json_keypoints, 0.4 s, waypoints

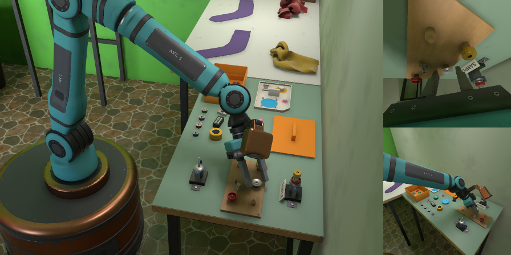R 766 -306 34, 36 -51 -78, 82 58 0, 40. Camera 734 -1123 804, -14 79 -60, 98 18 0
{"arm": {"points": [722.6, -244.6, 126.9, 741.7, -323.6, 33.6, 791.0, -288.9, 33.8]}}

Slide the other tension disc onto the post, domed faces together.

{"arm": {"points": [722.5, -244.6, 127.0, 747.3, -319.5, 33.7, 785.2, -292.8, 33.9]}}
